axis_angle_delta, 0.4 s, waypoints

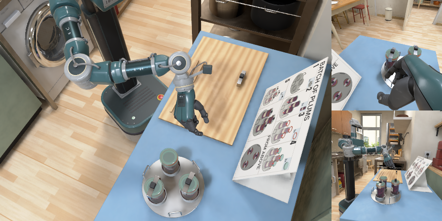R 734 -99 178, 50 23 -84, 42 -91 0, 21, tips 15 22 124, 15 72 125, 6 43 74, -10 40 66, -21 39 60. Camera 1069 -418 1052, -45 26 -85, 63 77 -10

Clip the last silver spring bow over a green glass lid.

position: -7.1 13.7 -2.1; rotation: -0.15 0.99 0.02 0.6; gripper: 2.0; index: 0.0 -0.1 0.0; middle: 0.0 0.0 0.0; ring: 0.0 0.0 0.0; little: 0.0 0.0 0.0
